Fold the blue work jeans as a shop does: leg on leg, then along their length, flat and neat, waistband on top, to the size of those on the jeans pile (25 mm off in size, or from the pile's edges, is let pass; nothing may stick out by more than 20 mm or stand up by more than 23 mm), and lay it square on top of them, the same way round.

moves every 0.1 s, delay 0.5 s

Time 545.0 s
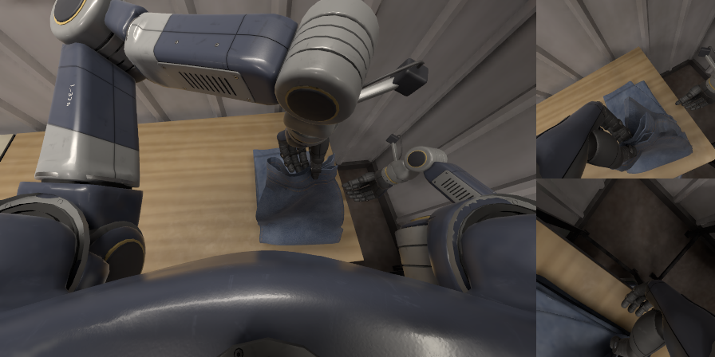C566 R573653306416554492554584505047t515516624i521578626m504578626r488578622l473580609e623579236 L523582290522590462513459410004t515466626i521448626m504447627r487452622l472451610e446536317 E500566

hold
hold
hold
hold
hold
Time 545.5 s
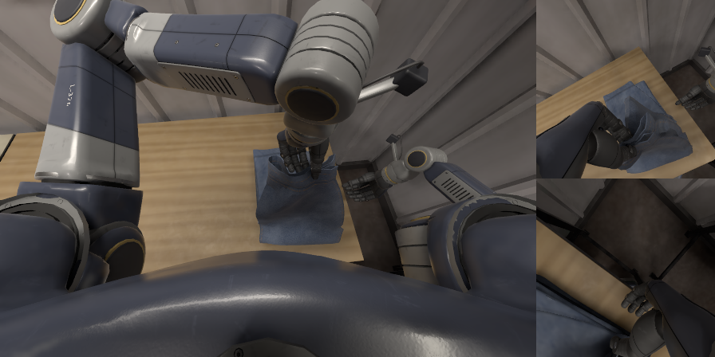C566 R573653306416554492554584505047t515516624i521578626m504578626r488578622l473580609e623579236 L523582290522590462513459410004t515466626i521448626m504447627r487452622l472451610e446536317 E500566

hold
hold
hold
hold
hold
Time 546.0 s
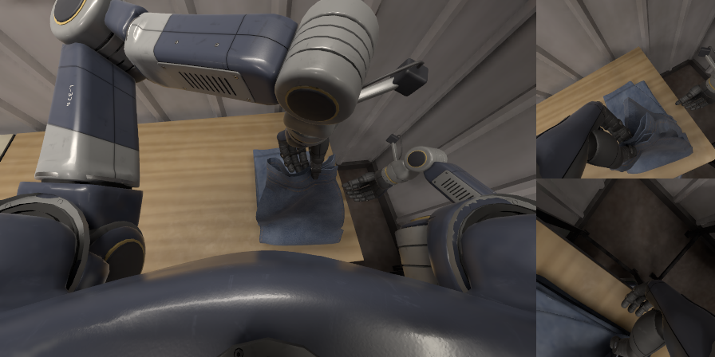C566 R573653306416554492554584505047t515516624i521578626m504578626r488578622l473580609e623579236 L523582290522590462513459410004t515466626i521448626m504447627r487452622l472451610e446536317 E500566

hold
hold
hold
hold
hold
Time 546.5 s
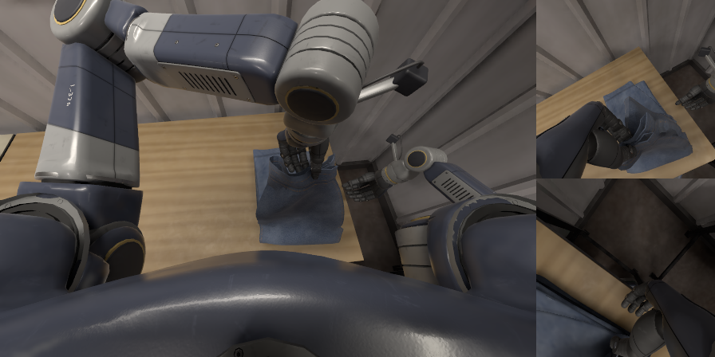C566 R573653306416554492554584505047t515516624i521578626m504578626r488578622l473580609e623579236 L523582290522590462513459410004t515466626i521448626m504447627r487452622l472451610e446536317 E500566

hold
hold
hold
hold
hold
hold
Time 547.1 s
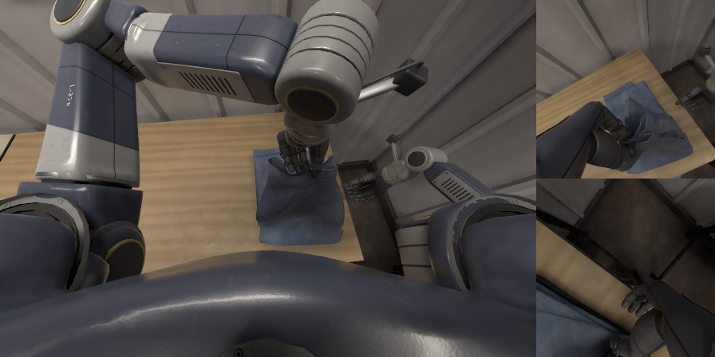C566 R573653306416554492554584505047t515516624i521578626m504578626r488578622l473580609e623579236 L523582290522590462513459410004t515466626i521448626m504447627r487452622l472451610e446536317 E500566

R501498502501498500500t500495500i500505500m500505500r500506500l500506500
R503496506502495501500t500486500i500514500m500514500r500514500l500513499
R505494510504493502500t500483500i500517500m500517500r500516500l500515497
R506492512505490503500r500512499
R505491513505488503500
R504489514505487503500
R503488515505487503500
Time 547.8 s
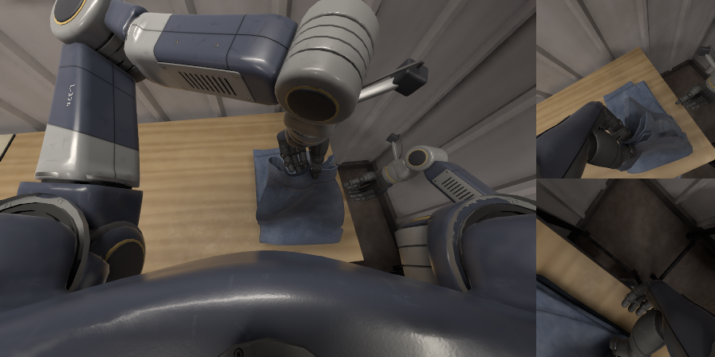C566 R574652308416553489553585509066t515507625i521588626m504588626r488588622l472591609e623579237 L523582290522590462513459410004t515466626i521448626m504447627r487452622l472451610e446536317 E500566

R502488514506487503500
R500488513506487504500
R499488512505488504500e500497517
R498488512505488503500
R498487512506487503500
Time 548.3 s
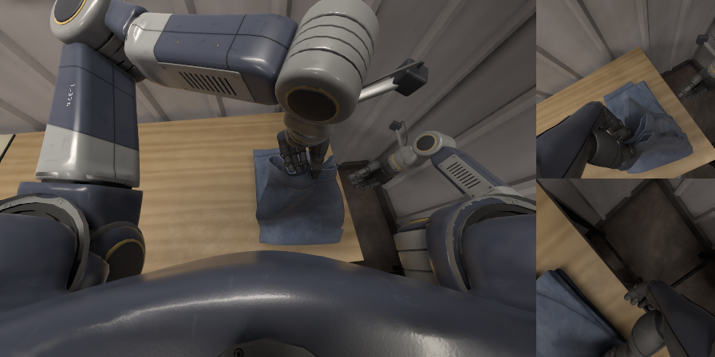C566 R577647315417550475544586527083t515498624i521596626m504596626r487597621l472597606e623579244 L523582290522590462513459410004t515466626i521448626m504447627r487452622l472451610e446536317 E500566

R497487512506487504500
R497487512506487504500
R496486511506487503500
R496486510506487503500
R494486510505487503500
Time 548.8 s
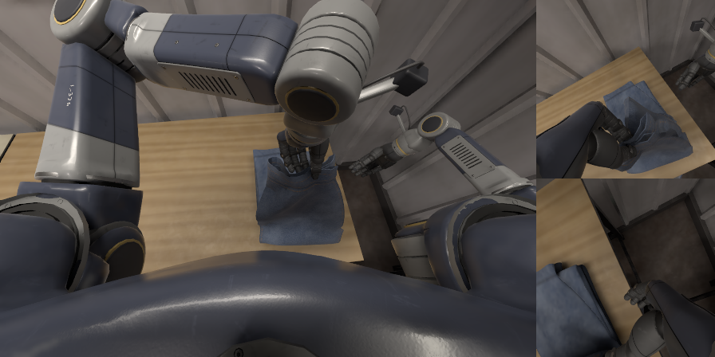C566 R577640322422548460529584545083t515498624i521596626m504596626r487597621l472597606e623578253 L523582290522590462513459410004t515466626i521448626m504447627r487452622l472451610e446536317 E500566

R492485511505487503500
R491484511505487504500e496493520
R490483511506487504500
R488482511506487503500
R487482510505487503500
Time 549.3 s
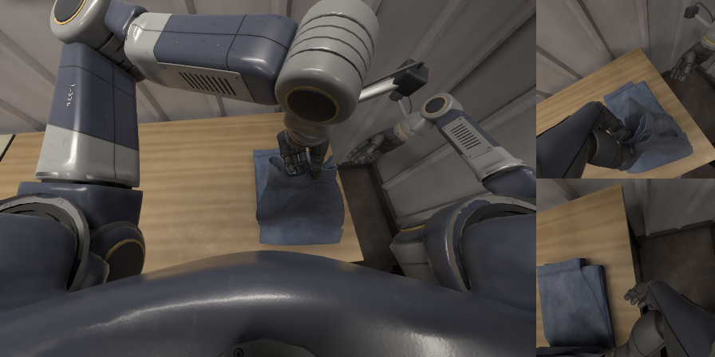C566 R576633328431548446510580559083t515498624i521596626m504596626r487597621l472597606e621577262 L523582290522590462513459410004t515466626i521448626m504447627r487452622l472451610e446536317 E500566

R487483509505487504500
R487482509506487504500
R486482508506488503500
R485483507505488503500
R485483507505487504500
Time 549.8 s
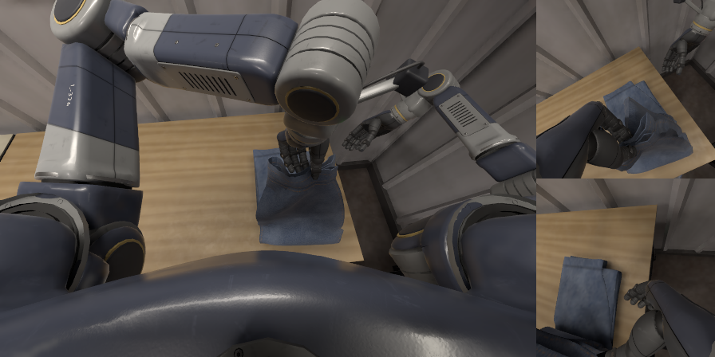C566 R571624335443550435488573567083t515498624i521596626m504596626r487597621l472597606e619574273 L523582290522590462513459410004t515466626i521448626m504447627r487452622l472451610e446536317 E500566

R485483506506487504500e491491519
R484484505506487503500
R484484504505487503500
R484485502505487504500
R485486501506487504500
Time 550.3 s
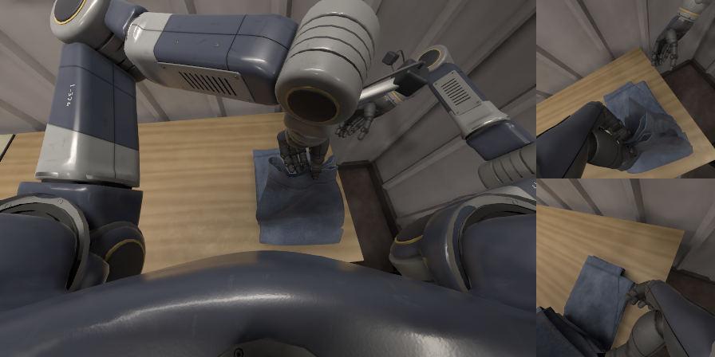C566 R564615339456554428466564569083t515498624i521596626m504596626r487597621l472597606e614571282 L523582289522590462513459410004t515466626i521448626m504447627r487452622l472451610e446536317 E500566

R485488499506487503500
R484489497505487503500
R483489495505487503500
R483490495506487504500
R482490494506487504500e493497508
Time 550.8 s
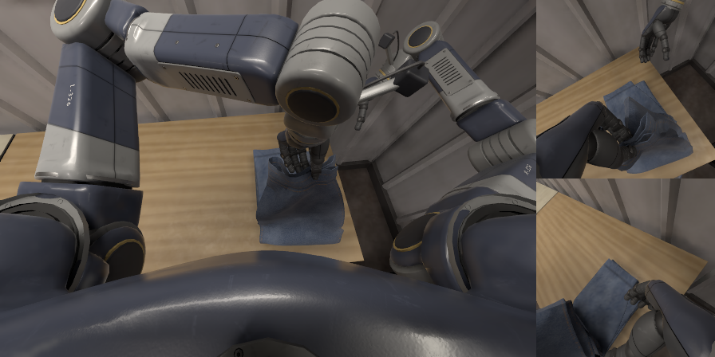C566 R556606342473560425443553563083t515498624i521596626m504596626r488597621l472597606e610568290 L523582289522590462513459410004t515466626i521448626m504447627r487452622l472451610e446536317 E500566

R481490493505487503500e492495509
R481490492505487503500e492496509
R479491491505487504500e492498508
R478491490505487504500
R478491489506487503500
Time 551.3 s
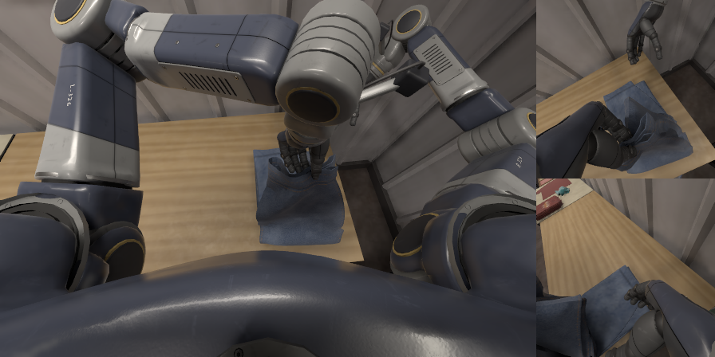C566 R548602340486566426426543552083t515498624i521596626m504596626r488597621l472597606e606567295 L523582289522590462513459410004t515466626i521448626m504447627r487452622l472451610e446536317 E500566

R477492487506488503500
R476494486505488504500
R477495485505488503500
R479496484504489503500
R483497486503492502500e495499504
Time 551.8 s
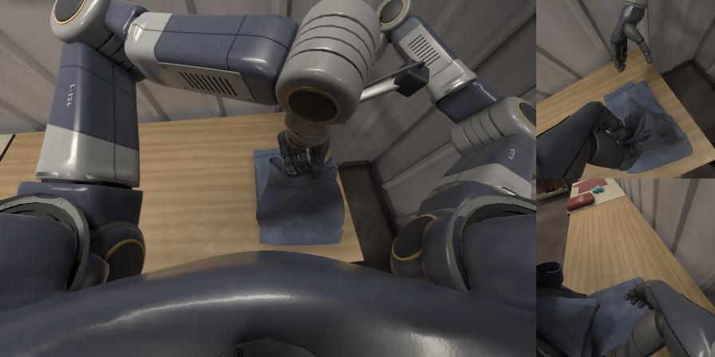C566 R538597336500573432413533535083t515498624i521596626m504596626r488597621l472597606e602566299 L523582289522590462513459410004t515466626i521448626m504447627r487452622l472451610e446536317 E500566

R487498489502495501500
R493499494501497501500
hold
hold
R499501496500500500500t500504500i500497500m500496500r500495500l500497501
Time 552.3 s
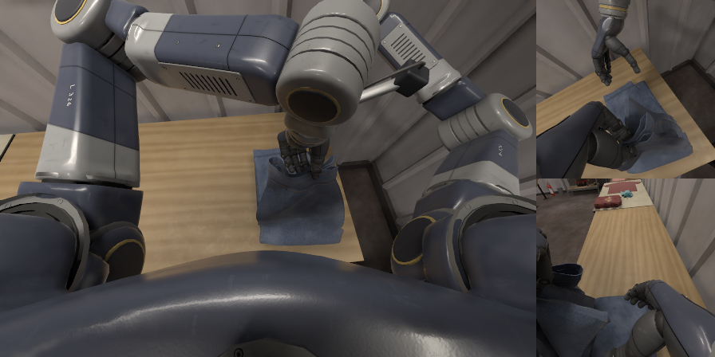C566 R527595329510579439405526519083t515498624i521596626m504596626r488597621l472597606e598566302 L523582289522590462513459410004t515466626i521448626m504447627r487452622l472451610e447536317 E500566

R498503493500499500500t500512500i500489500m500488500r500487500l500489503
R497506491499497501500i500489500l500491502
R497508489499496501500t500501500i500501500m500500499r500496500l500497501
R497510487499497501500t500506500i500498500m500499500r500498500l500498500
R497510486499497500500t500499500i500500499m500499500
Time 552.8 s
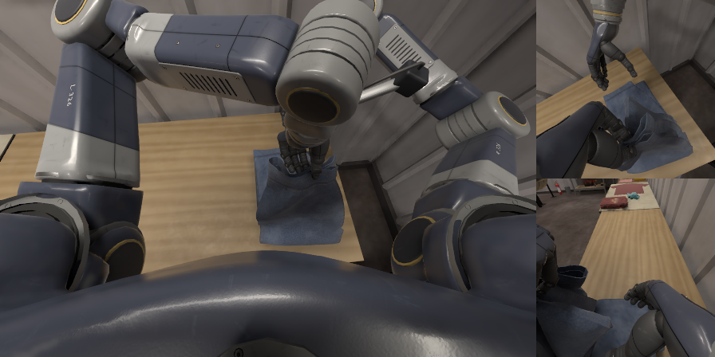C566 R526596327511580440404525516081t515499625i521595626m504595626r488596621l473596607e598567302 L523582289522590462513459410004t515466626i521448626m504447627r487452622l472451610e446536317 E500566

R499511485499498500500t500505500i500496500m500496500
R500511485499499500500t500501500i500498500m500497500e505506494
R501511486t500503500i500498500m500499500
R501512487t500508500i500495500m500498500
R502512487t500502500i500499500m500499500
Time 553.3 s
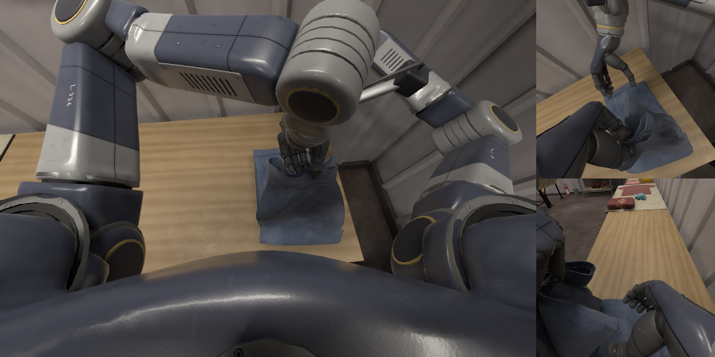C566 R524601321514578440403524509062t515509625i521586625m504586625r488584621l473585609e598571301 L523582289522590462513459410004t515466626i521448626m504447627r487452622l472451610e446536317 E500566

R502511487t500498500
R501511488i500501500
R501510489
R501507491
R500505493
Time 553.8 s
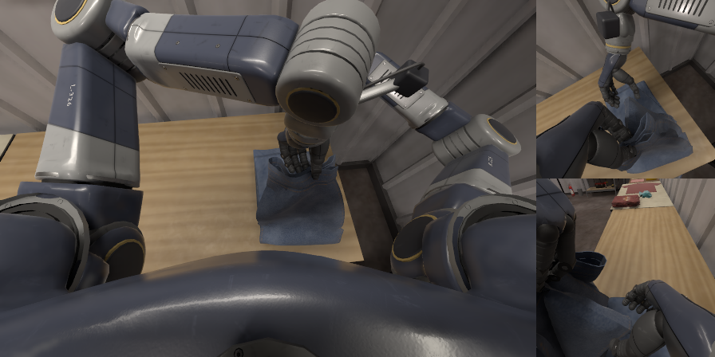C566 R526607315514578439403524509052t515515625i521582626m504583625r488584621l473585609e602576296 L523582289522590462513459410004t515466626i521448626m504447627r487452622l472451610e446536317 E500566

hold
hold
hold
hold
R500500500495501501500t500504500i500496500m500496500r500496500l500495500
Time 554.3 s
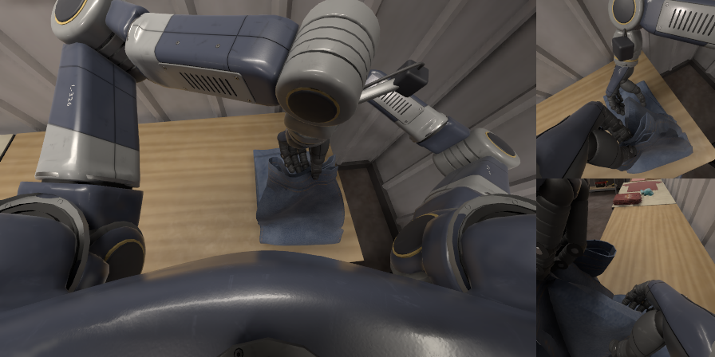C566 R527612310514578439403524509057t515511625i521583625m504583625r488584621l473585609e604580293 L523582289522590462513459410004t515466626i521448626m504447627r487452622l472451610e446536317 E500566

R500501500490502501500i500495500m500495500r500495500l500494500
R499501500488502501500t500504500i500495500m500495500r500495500l500494500e495502504
R499500500488503501500t500504500i500495500m500495500r500495500l500494500
R500500500489503501500t500504500i500495500m500495500r500495500l500494500
R500501500489502501500t500504500i500495500m500495500r500495500l500494500
R500501500488502501500t500504500i500495500m500495500r500495500l500495500
R499501500489503501500t500505500i500495500m500495500r500495500l500495500
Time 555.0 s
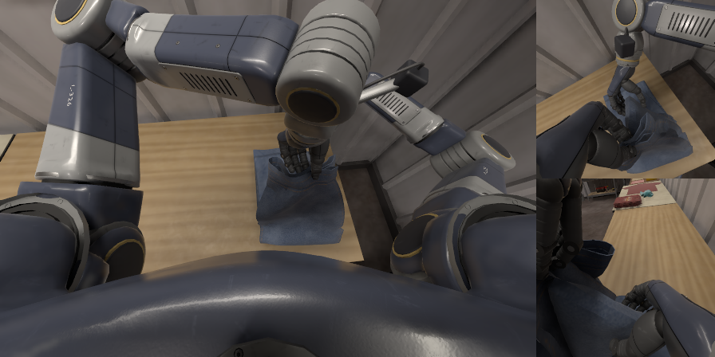C566 R527613310511570429403523508048t515515625i521578626m504578625r488579621l473579609e602581293 L523582289522590462513459410004t515466626i521448626m504447627r487452622l472451610e446536317 E500566

R499500499494502500500t500505500i500494500m500495500r500496500l500495500
Rt500506500i500494500m500495500r500496500l500495500
Rt500506500i500494500m500495500r500496500l500495500
Rt500506500i500494500m500495500r500496500l500495500
Rt500506500i500494500m500495500r500496500l500496500
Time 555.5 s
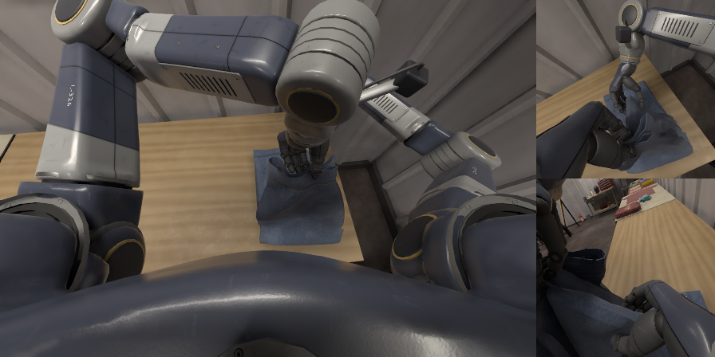C566 R527613310505553415403523508034t515521625i521570626m504570625r488571621l473570609e599584294 L523583289522590462513459410004t515466626i521448626m504447627r487452622l472451610e446536317 E500566

Rt500506500i500494500m500495500r500496500l500496500
Rt500506500i500494500m500494500r500496500l500496500
Rt500507499i500493499m500494499r500496500l500496500
Rt499508499i500493499m500494499r500496500l500496500
Rt499508499i500493499m500494500r500496500l500496500
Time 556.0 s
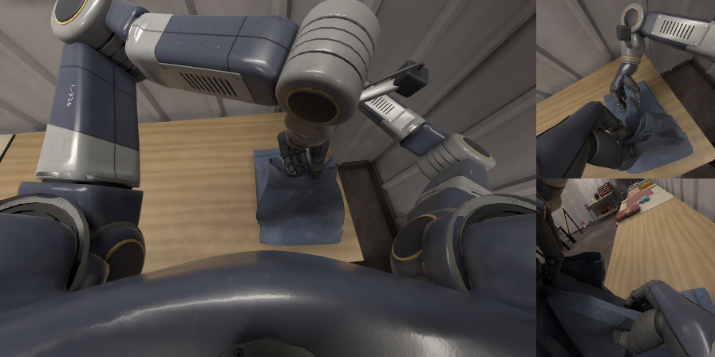C566 R527613310505552414403523508019t515528625i521562626m504563626r488566621l473563609e599585294 L523582289522590462513459410004t515466626i521448626m504447627r487452622l472451610e446536317 E500566

Rt499503499i500493499r500496500l500495500
Ri499497499m500493499r500495500l500495500
Rm500492499r500495500l500495500
Rt500508498i499495498m500498498r500493500l500496500
Rt500515496i500491497m500498497r500493500
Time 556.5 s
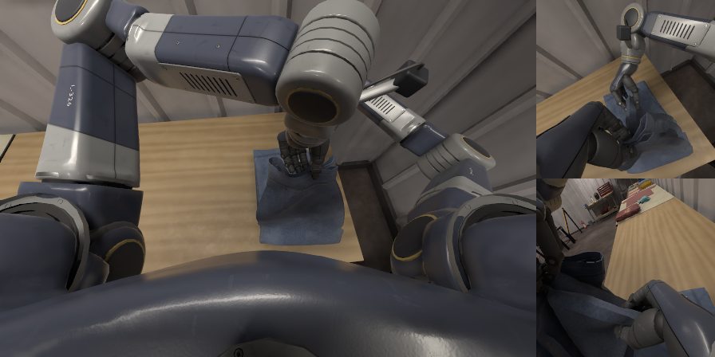C566 R527613310505552414403523508008t515533626i521556626m504556626r488559621l473557609e599585294 L523583289522590462513459410004t515466626i521448626m504447627r487452622l472451610e446536317 E500566

Rt501521494i499488496m500496497
Rt502524492i499487495m500494497
hold
hold
Rt501523492
